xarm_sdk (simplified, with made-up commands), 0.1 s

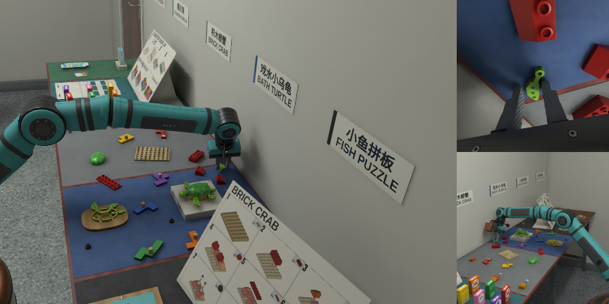R 1044 -202 17, 18 29 -94, -92 38 -6, 26. Camera 309 -1294 826, 49 71 -50, 84 -53 8
arm.set_servo_cartesian([1044.4, -201.9, 16.9, -176.1, 19.9, -110.7])
arm.set_gripper_position(200)

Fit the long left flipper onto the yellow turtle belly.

arm.set_servo_cartesian([1044.2, -202.0, 16.9, -176.1, 19.9, -110.7])
arm.set_gripper_position(76)
